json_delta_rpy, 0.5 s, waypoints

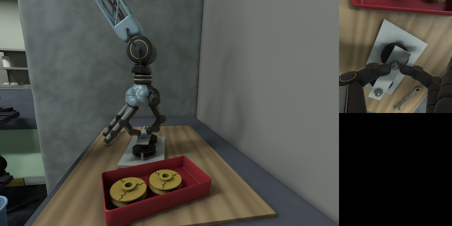R 630 182 103, 0 1 -100, -96 -29 0, 18, tips 0 -22 158, 30 122 160, 0 19 161, -30 121 160. Camera 629 -373 299, 16 96 -21, 99 -16 2

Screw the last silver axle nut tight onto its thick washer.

{"arm": {"position": {"x": 1.6, "y": -1.1, "z": -0.3}, "rotation": {"roll": -0.1, "pitch": 0.1, "yaw": 50.1}, "thumb": {"thumb_x": 0.0, "thumb_y": -0.8, "thumb_z": 0.1}, "index": {"index_x": 0.0, "index_y": 2.4, "index_z": -2.7}, "middle": {"middle_x": 0.0, "middle_y": 0.2, "middle_z": -0.1}, "ring": {"ring_x": 0.0, "ring_y": 5.5, "ring_z": -4.4}}}
